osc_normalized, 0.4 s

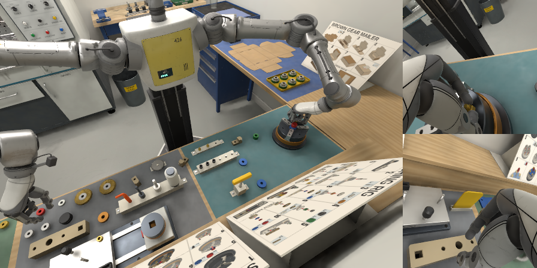R 474 -614 170, 0 1 -100, 71 -70 0, 10, tips 16 33 135, 17 71 136, 7 47 81, -11 43 71. L 543 431 75, -4 0 -100, 82 57 -3, 1, tips 18 -39 122, 19 -65 123, 7 -48 73, -11 -45 65. Camera 897 -240 732, -60 27 -75, 47 88 -6

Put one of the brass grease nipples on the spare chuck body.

[0.000, 0.000, 0.000, 0.000, 0.000, 0.000, 0.80, 0.000, 0.000, 0.000, 0.000, 0.000, 0.000, 0.000, 0.000, 0.000, 0.000, 0.000, 0.000, 0.000, 0.000, 0.000, 0.000, 0.000, 0.000, 0.95, -0.001, 0.021, 0.003, -0.004, -0.028, 0.008, 0.000, 0.000, 0.000, 0.000, 0.000, 0.000]
